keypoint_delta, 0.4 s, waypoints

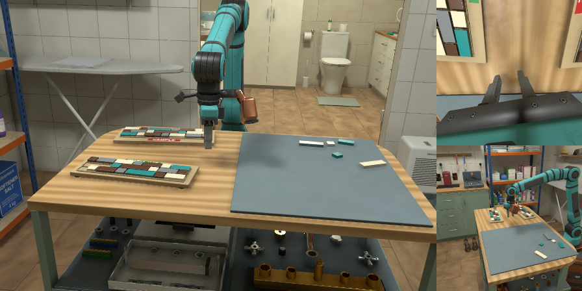R -23 425 1101, -1 100 0, -9 0 100, 36. Camera 492, 1 37 93, 100 -2 0

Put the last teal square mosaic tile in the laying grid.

R663500519509500500494501498
